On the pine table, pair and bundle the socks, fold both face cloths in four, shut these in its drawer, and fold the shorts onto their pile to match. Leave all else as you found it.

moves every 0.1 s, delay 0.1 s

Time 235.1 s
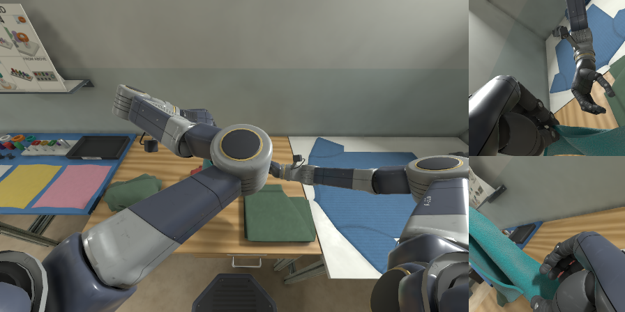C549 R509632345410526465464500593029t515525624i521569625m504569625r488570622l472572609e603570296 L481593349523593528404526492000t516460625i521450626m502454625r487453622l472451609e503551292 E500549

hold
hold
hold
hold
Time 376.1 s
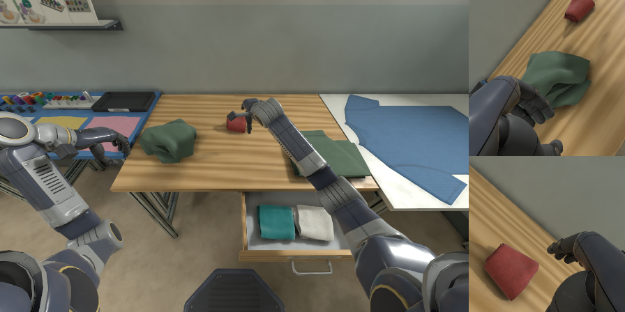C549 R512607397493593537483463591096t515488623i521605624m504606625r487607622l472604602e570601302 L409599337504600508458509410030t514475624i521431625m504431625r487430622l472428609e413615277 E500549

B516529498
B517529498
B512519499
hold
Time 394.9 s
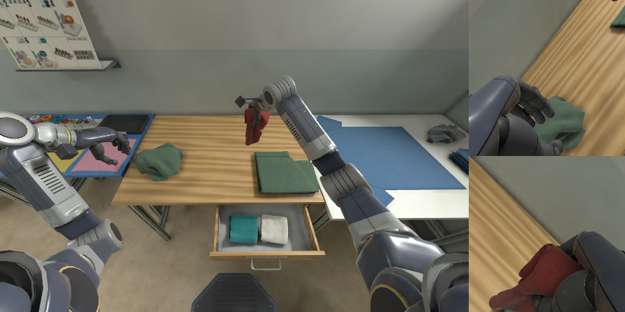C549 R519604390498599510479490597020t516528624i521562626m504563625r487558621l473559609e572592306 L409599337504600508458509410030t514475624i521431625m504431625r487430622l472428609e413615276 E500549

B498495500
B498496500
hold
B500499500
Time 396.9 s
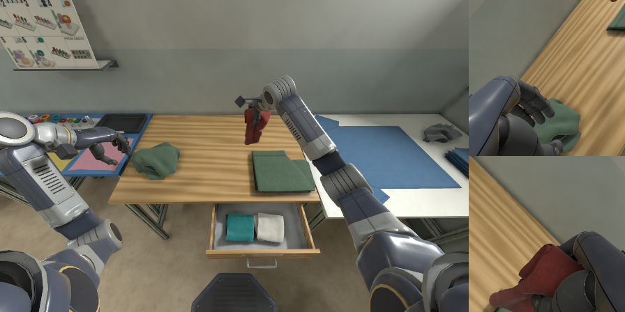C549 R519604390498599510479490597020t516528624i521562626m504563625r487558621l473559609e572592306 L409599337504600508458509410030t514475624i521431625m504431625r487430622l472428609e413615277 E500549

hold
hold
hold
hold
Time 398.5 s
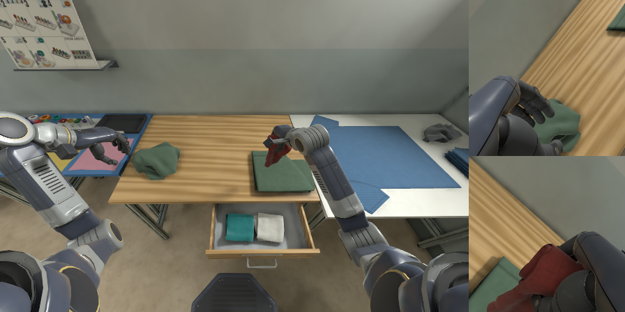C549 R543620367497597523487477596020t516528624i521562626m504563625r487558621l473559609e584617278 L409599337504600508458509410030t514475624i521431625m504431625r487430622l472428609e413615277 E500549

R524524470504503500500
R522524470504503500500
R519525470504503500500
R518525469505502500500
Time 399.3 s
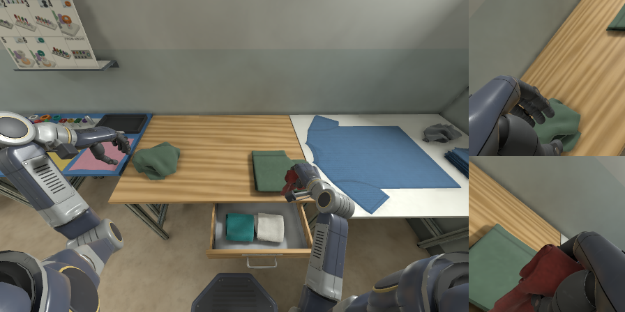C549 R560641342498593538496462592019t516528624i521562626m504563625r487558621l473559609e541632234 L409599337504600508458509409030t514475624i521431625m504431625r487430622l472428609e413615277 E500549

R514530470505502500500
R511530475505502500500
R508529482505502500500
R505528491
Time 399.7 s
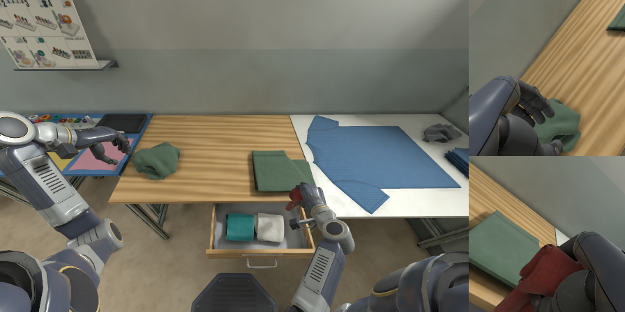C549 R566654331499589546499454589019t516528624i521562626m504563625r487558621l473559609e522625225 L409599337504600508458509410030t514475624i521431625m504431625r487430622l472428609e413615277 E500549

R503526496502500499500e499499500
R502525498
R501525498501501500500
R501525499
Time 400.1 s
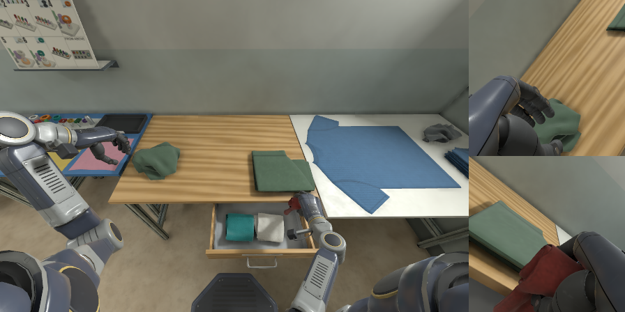C549 R566668329500587548500452587019t516528624i521562626m504563625r487558621l473559609e521624224 L409599337504600508458509410030t514475624i521431625m504431625r487430622l472428609e413615277 E500549

R501524498501500500500
R501522498
R500518499501500500500
R501512499
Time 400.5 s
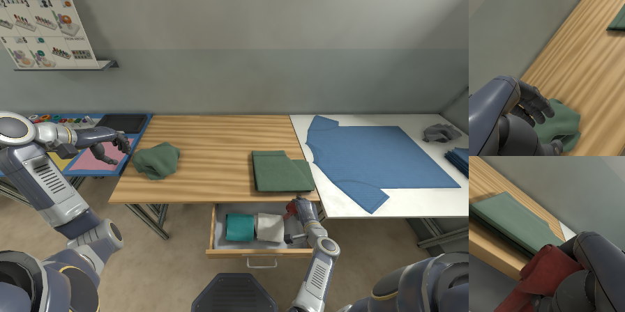C549 R567677329500587549500451587019t516528624i521562626m504563625r487558621l473559609e523625224 L409599337504600508458509410030t514475624i521431625m504431625r487430622l472428609e413615277 E500549

R501507499
hold
hold
hold
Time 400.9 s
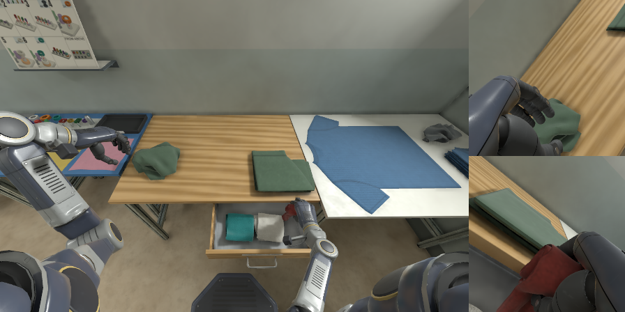C549 R567679329500587550500450587019t516528624i521562626m504563625r487558621l473559609e524625225 L409599337504600508458509410030t514475624i521431625m504431625r487430622l472428609e413615277 E500549

hold
hold
R500500500
hold
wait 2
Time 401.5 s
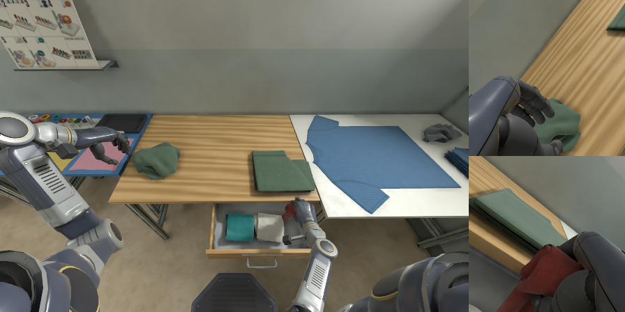C549 R567679329500587550500450587019t516528624i521562626m504563625r487558621l473559609e524625225 L409599337504600508458509410030t514475624i521431625m504431625r487430622l472428609e413615277 E500549

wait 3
R500500499
R501503499
R502506499
R503508498
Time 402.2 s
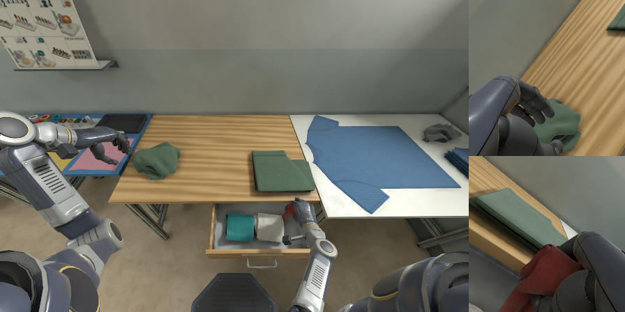C549 R567680329500587550500450587019t516528624i521562626m504563625r487558621l473559609e524625225 L409599337504600508458509410030t514475624i521431625m504431625r487430622l472428609e413615277 E500549

R502510497498500500500
R502511495496500500500
R501509492494500500500
R501507489493500500500e496499501
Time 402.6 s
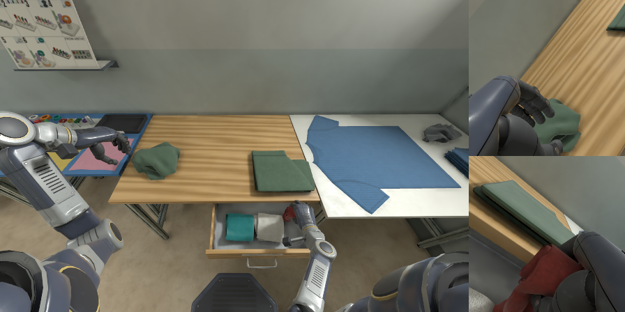C549 R567685327500589545500455589019t516528624i521562626m504563625r487558621l473559609e525626225 L409599337504600508458509410030t514475624i521431625m504431625r487430622l472428609e413615277 E500549

R501507487493500500500e495498501
R501507487493500500500
R501507487492500500500
R501508488492500500500
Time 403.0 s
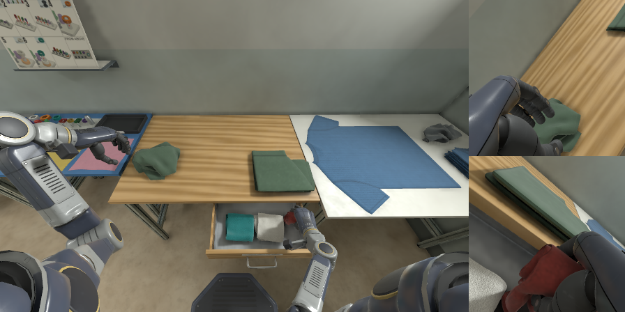C549 R567688322500593536500464593019t516528624i521562626m504563625r487558621l473559609e523625225 L409599337504600508458509410030t514475624i521431625m504431625r487430622l472428609e413615277 E500549

R501508488491500500500
R500509489491500501500
R500509490491500501500
R501510491491500500500
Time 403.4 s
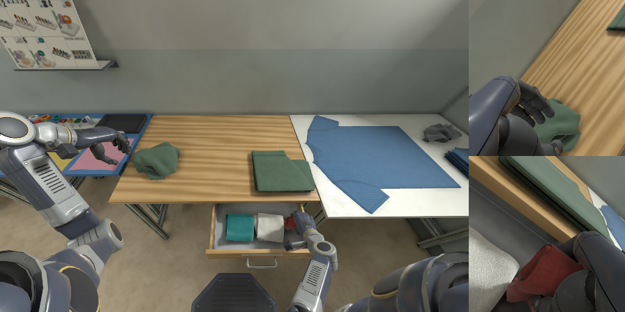C549 R567693317499597523500477597019t516528624i521562626m504563625r487558621l473559609e523625225 L409599337504600508458509410030t514475624i521431625m504431625r487430622l472428609e413615277 E500549

R501510492492500500500
R501511493492500500500
R501512494493500500500
R500513495494500500500
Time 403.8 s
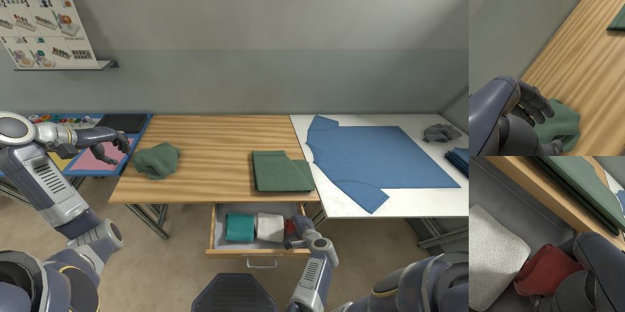C549 R568698313500599510500490599019t516528624i521562626m504563625r487558621l473559609e523625226 L409599337504600508458509410030t514475624i521431625m504431625r487430622l472428609e413615277 E500549

R500512496494500500500
R501509498496500500500
R501506498497500500500
hold
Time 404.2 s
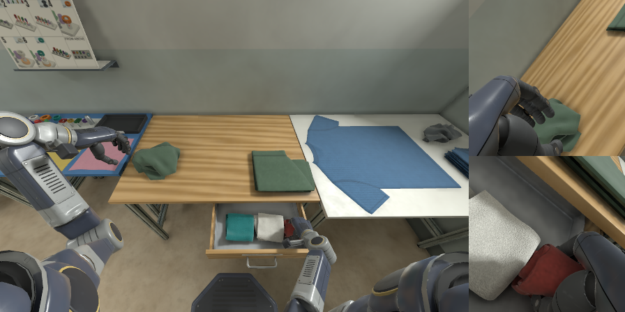C549 R567703312500600503500497600019t516528624i521562626m504563625r487558621l473559609e525627228 L409599337504600508458509410030t514475624i521431625m504431625r487430622l472428609e413615277 E500549

R501501499
hold
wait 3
R501502499
R501504499
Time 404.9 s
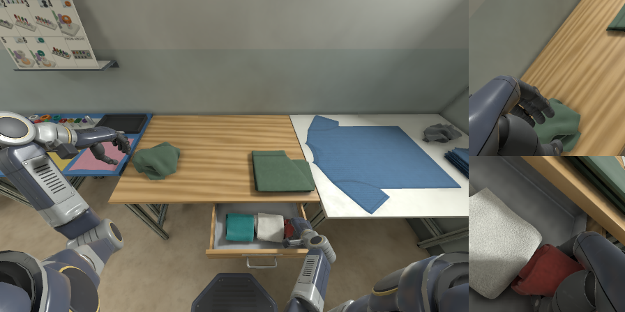C549 R568703312500600502500498600019t516528624i521562626m504563625r487558621l473559609e526627228 L409599337504600508458509410030t514475624i521431625m504431625r487430622l472428609e413615277 E500549

R501507499
R501509499499500500500e502502504
R501509499e502501505
R501506499
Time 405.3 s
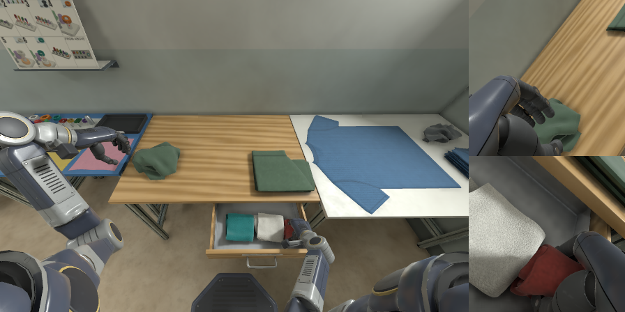C549 R568706311500600501500499600019t516528624i521562626m504563625r487558621l473559609e527627229 L409599337504600508458509410030t514475624i521431625m504431625r487430622l472428609e413615277 E500549

hold
R501502499499500501500
R501501499
hold
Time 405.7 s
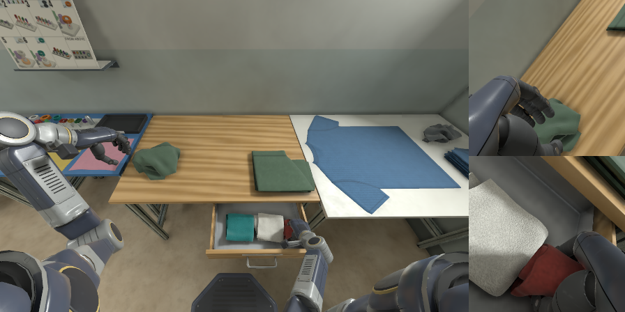C549 R568708312500600500500500600019t516528624i521562626m504563625r487557621l474559609e527628229 L409599337504600508458509410030t514475624i521431625m504431625r487430622l472428609e414615277 E500549

hold
hold
Rt499495501i500507501m500507501r500508502l498505501
R501500500t499481502i500522502m500517502r500524503l496524501
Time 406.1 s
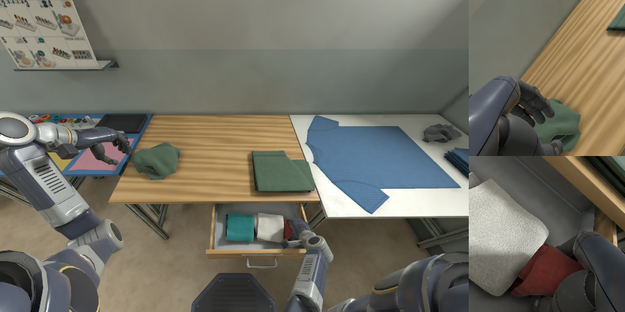C549 R567708311500600500500500600019t516528624i521562626m504563625r487557621l474559609e527628229 L409599337504600508458509410030t514475624i521431625m504431625r487430622l472428609e413615277 E500549

Rt500471500i500528500m500530500r500536500l497533499
Rt500475499i500526498m500523499l499527497
Rm500517498l502517495
Rr500507499l501510496
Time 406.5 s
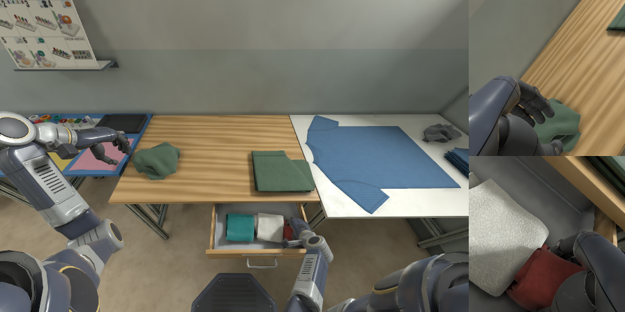C549 R568708312500600500500500600077t515500625i521592626m504591626r487593622l472592608e527628229 L409599337504600508458509410030t514475624i521431625m504431625r487430622l472428609e413615277 E500549

Rl500506497
Rl499502499
R500500500
R501500501
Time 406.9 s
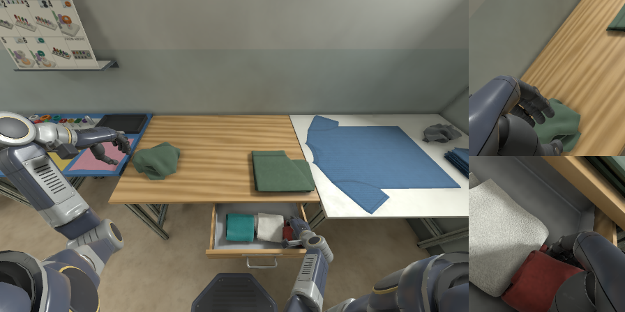C549 R567708312500600500500500600085t515497624i521596625m504596625r487597622l473596607e527628229 L409599337504600508458509410030t514475624i521431625m504431625r487430622l472428609e413615277 E500549

R501500501
R500500501
R500500501
R501500501
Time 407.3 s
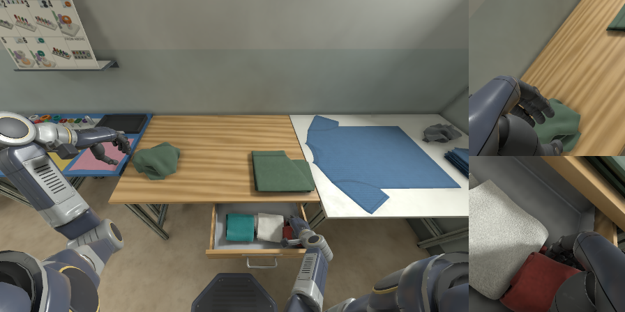C549 R567708312500600500500500600085t515497624i521596625m504596625r487597622l473596607e528628230 L409599337504600508458509410030t514475624i521431625m504431625r487430622l472428609e413615277 E500549

R501500501
R500499502
R500499502
hold
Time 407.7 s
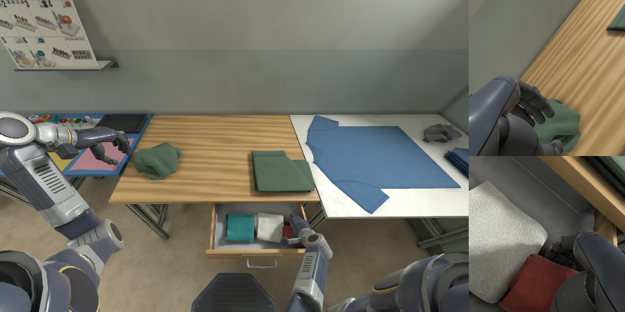C549 R567708314500600500500500600085t515497624i521596625m504596625r487597622l473596607e529628230 L409599337504600508458509410030t514475624i521431625m504431625r487430622l472428609e413615277 E500549

R500500501
R500500501
R501500501
R501500501
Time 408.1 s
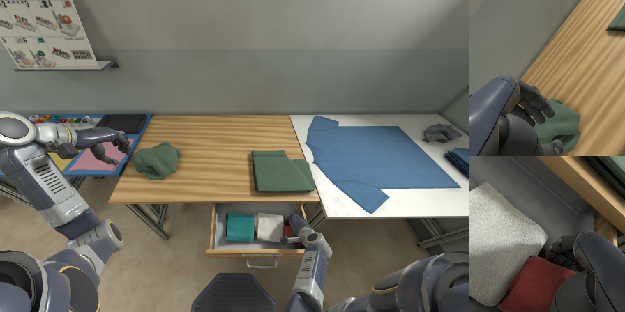C549 R567708314500600500500500600085t515497624i521596625m504596625r487597622l473596607e529629230 L409599337504600508458509410030t514475624i521431625m504431625r487430622l472428609e413615277 E500549

R501500502
hold
R501499501
R500499501
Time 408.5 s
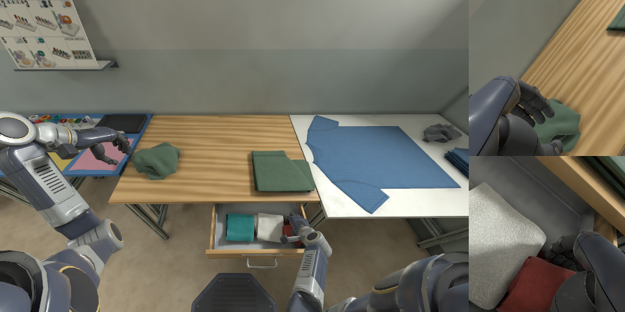C549 R568708315500600500500500600085t515497624i521596625m504596625r487597622l473596607e530629230 L409599337504600508458509410030t514475624i521431625m504431625r487430622l472428609e413615277 E500549

R500500501
hold
hold
R500496500
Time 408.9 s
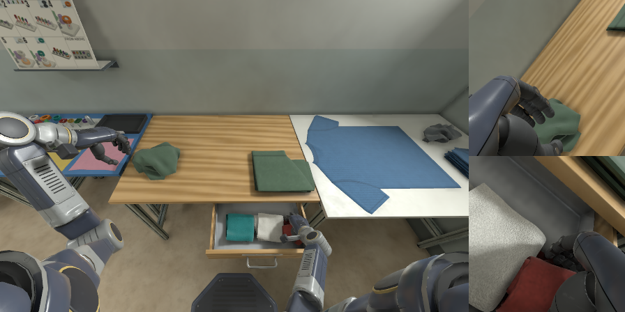C549 R567708316500600500500500600085t515497624i521596625m504596625r487597622l473596607e530629231 L409599337504600508458509410030t514475624i521431625m504431625r487430622l472428609e413615277 E500549

R500491500
R500485499
R501481499
R500479499
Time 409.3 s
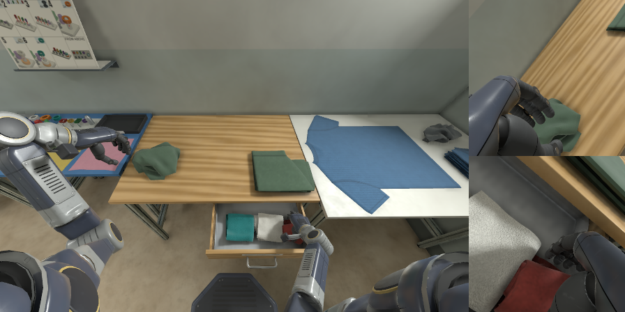C549 R567703316500600500500500600085t515497624i521596625m504596625r487597622l473596607e529628230 L409599337504600508458509410030t514475624i521431625m504431625r487430622l472428609e413615277 E500549

R499478499
R499477499501500500500
R499477499502500500500e490496499
R498477498503500500500
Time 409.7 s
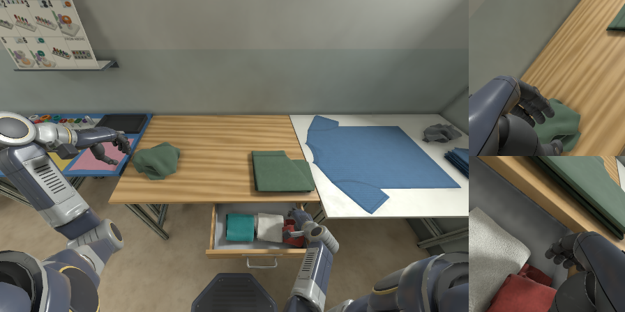C549 R567692316500600501500499600085t515497624i521596625m504597625r487597622l473596607e525626228 L409599337504600508458509410030t514475624i521431625m504431625r487430622l472428609e413615277 E500549

R498477498503500500500
R497479498503500500500
R497481497502500500500
R498485498502500500500
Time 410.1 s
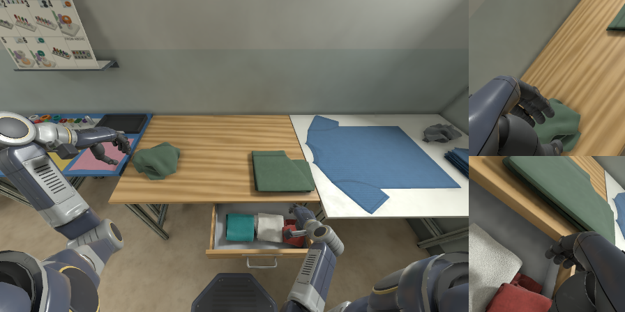C549 R565683315500600505500495600085t515497624i521596625m504597625r487597622l473596607e522625227 L409599337504600508458509410030t514475624i521431625m504431625r487430622l472428609e413615277 E500549

R499490498
R500495499
hold
hold
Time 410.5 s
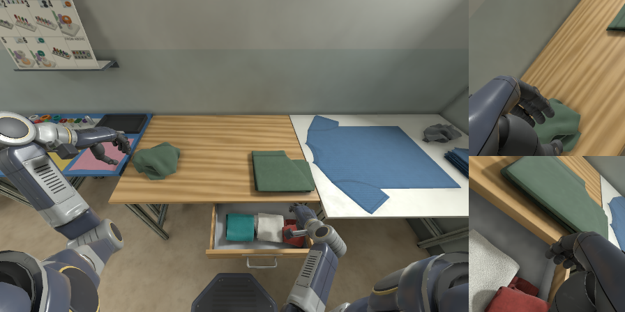C549 R565680315500600507500493600085t515497624i521596625m504597625r487597622l473596607e520624226 L409599337504600508458509410030t514475624i521431625m504431625r487430622l472428609e413615277 E500549

hold
R499498495502500501500t500505500i500494500m500495500r501496500l500495502
R498497489503500501500t500506500i500493500
R497496483503500500500i500494500m500495500r500495500l500494502e484489493
R496496477504500500500t500505500i500494500m500495500r500495500l500495501e477485494
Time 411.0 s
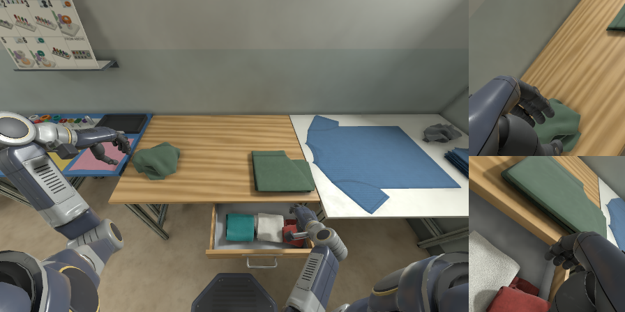C549 R564679313499600509500491600076t515501624i521591625m504593625r488595622l473591609e518622224 L409599337504600508458509410030t514475624i521431625m504431625r487430622l472428609e413615277 E500549

R495496474506500500500t500505500i500494500m500495500r500495500l499497500e474482495
R495497474506500500500t500505500i500494500m500495500r500495500l499500499e476481497
R496499474506500500500t500505500i500494500m500495500r500495500l499502499e479482500
R496500473506499500500t500505500i500494500m500495500r500495500l499503498e481483501
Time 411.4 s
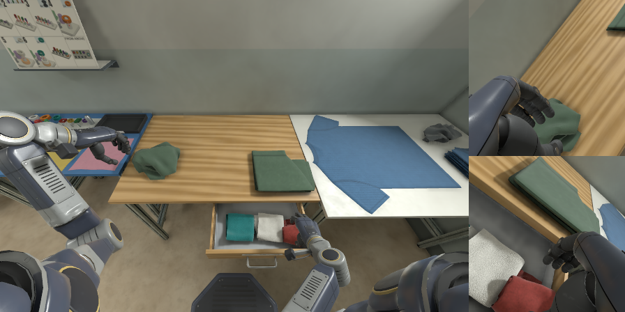C549 R562677303500599517500483599064t515506624i521584625m504587625r488589622l473583611e508614222 L409599337504600508458509410030t514475624i521431625m504431625r487430622l472428609e413615277 E500549

R496502471507499500500t500505500i500495500m500495500r500495500l499503498e484485500
R496504469508500500500t500505500i500495500m500495500r500495500l499508498e488487499
R496507468509500500500t500505500i500495500m500495500r500495500e492490497
R496509468509500500500t500504500m500495500r500495500
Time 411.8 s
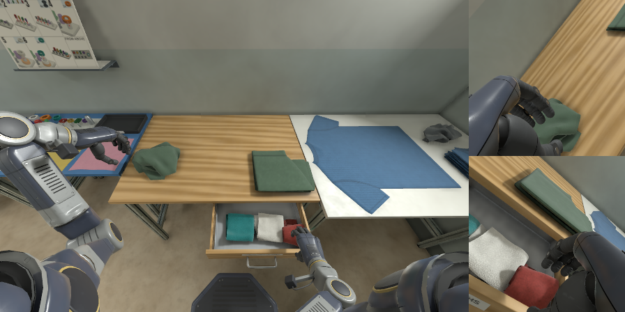C549 R560678289500596530500470596050t515513624i521577625m504580625r488582622l473586610e499606221 L409599337504600508458509410030t514475624i521431625m504431625r487430622l472428609e413615277 E500549

R497510471509500501500t500504500i500496500m500495500r500495500
R497512475509500501500t500504500i500496500m500495500r500495500
R497513482508500500500t500504500i500496500m500495500r500495500
R498514489508500500500t500504500i500496500m500495500r500495500
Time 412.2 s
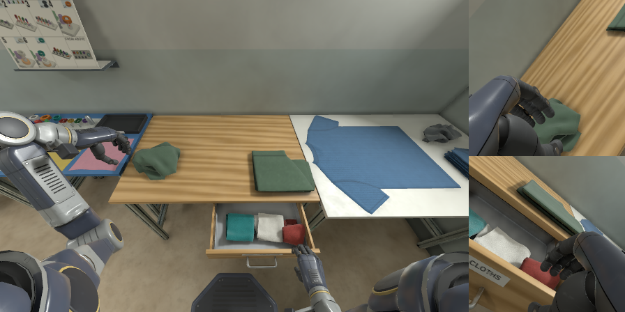C549 R558682279499591542500458591041t515517624i521572625m504575625r488576622l473590609e500606220 L409599337504600508458509410030t514475624i521431625m504431625r487430622l472428609e413615277 E500549

R499516495507500500500t500504500i500496500m500495500r500495500
R499519498507500500500t500504500i500496500m500495500r500495500
R499523500506500500500t500504500i500496500m500495500r500495500
R499526501506500500500t500504500i500496500m500495500r500495500
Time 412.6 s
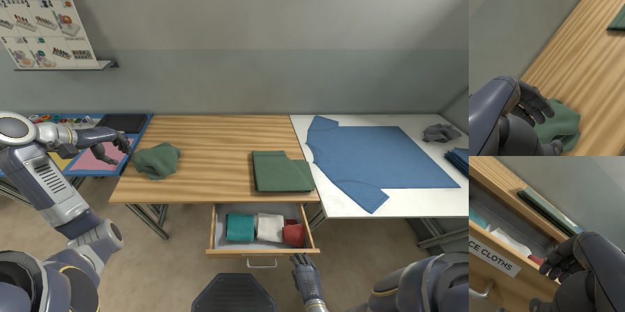C549 R557689276500585552500448585031t515522624i521567625m504568625r488570622l473590609e504611221 L409599337504600508458509410030t514475624i521431625m504431625r487430622l472428609e413615277 E500549

R499527502506500500500t500504500i500496500m500495500r500495500
R500527503505500500500t500504500i500496500m500495500r500495500
R500521503504499500500t500504500i500496500m500495500r500495500
R500515502503499501500t500504500i500496500m500495500r500495500
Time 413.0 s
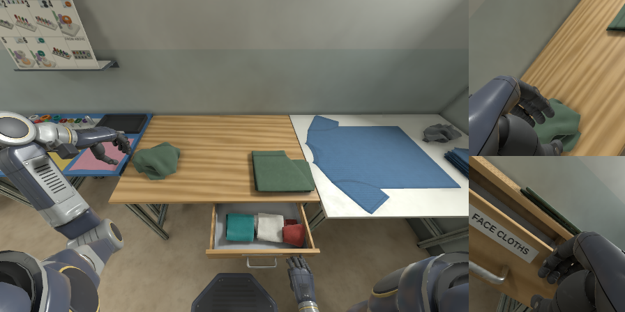C549 R556701278500580560500440580021t515526624i521562625m504562625r488564622l472590609e512618224 L409599337504600508458509410030t514475624i521431625m504431625r487430622l472428609e413615277 E500549

Rt500504500i500496500m500495500r500495500
R501502500500500500500t500504500i500496500m500495500r500495500
Rt500504500i500496500m500495500r500494500
Rt500504500i500496500m500495500r500494500
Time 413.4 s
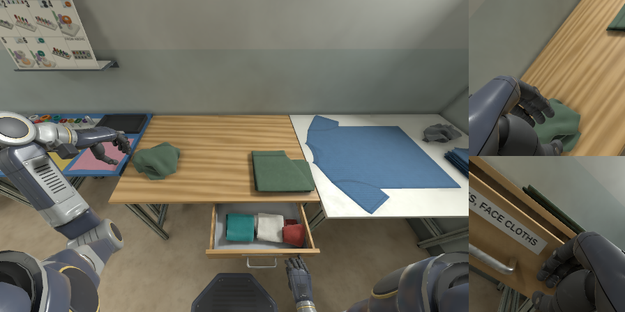C549 R556705279499579562499438579010t515531624i521557625m504556625r488557622l472590609e516621225 L409599337504600508458509410030t514475624i521431625m504431625r487430622l472428609e413615277 E500549

Rt500504500i500495500m500496500r500495500
Rt500504500i500495500
Rt499504500
R500500502t499504500
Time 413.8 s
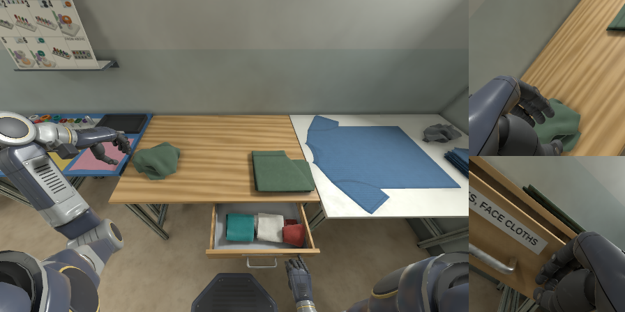C549 R556705279500579562499438579000t516536624i521552626m504551625r488551622l472590609e516621225 L409599337504600508458509410030t514475624i521431625m504431625r487430622l472428609e413615277 E500549

R500501507501500500500t500504500
R501502512t500505500
R501503518501500500500t501506498i500497499m500499499
R501504521501499500500t502516494i499491497m500496498
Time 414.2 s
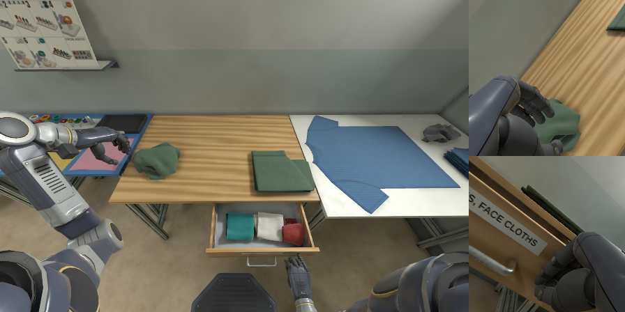C549 R556705282500578563500437578000t515540625i521551626m504550625r488551622l473589609e516622227 L409599338504600508458509410030t514475624i521431625m504431625r487430622l472428609e413615278 E500549

R501504521501499501500
R501504521501499501500t501506498i500495498m500499500
R500503521501499500500t501501500i500497499m501501501
R500503520501499500500t501501499i500499499m501501500
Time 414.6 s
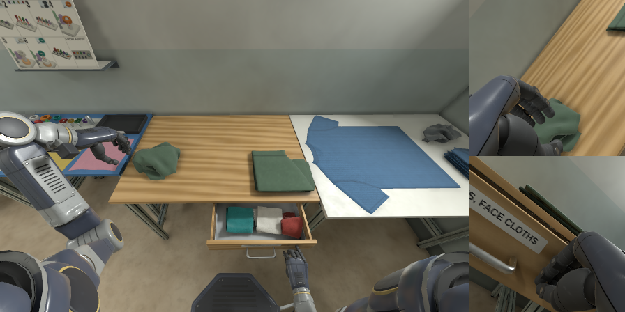C549 R556706291501575566500434575000t514542624i521550625m504549625r488551622l473589609e518623230 L409599338504600508458509410030t514475624i521431625m504431625r487430622l472428609e413615278 E500549

R501503520t500501499
R501503521500499501500t500503499
R500504521501499501500t501504499m500499500
R501503521
